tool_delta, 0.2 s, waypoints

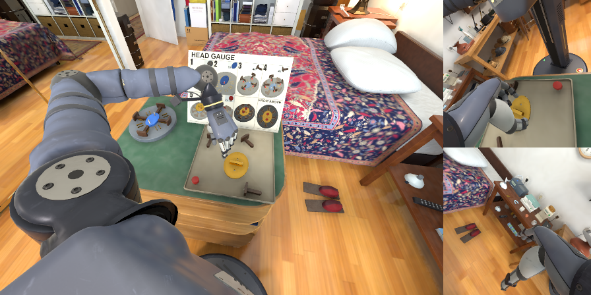R 476 259 163, 0 100 0, 97 0 23, 96, tips 15 -12 123, 21 106 124, 4 106 125, -13 107 122, -28 104 102. L -8 447 366, 0 100 1, -49 0 87, 33, tips 15 -13 124, 15 -79 126, 7 -43 74, -10 -40 66, -21 -39 60. Base. Camera 553, 0 77 64, 100 0 0

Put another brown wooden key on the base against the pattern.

R500500500 L490451500501500532499t500500500i500500500m500500500r500499499l501500499 B500500500
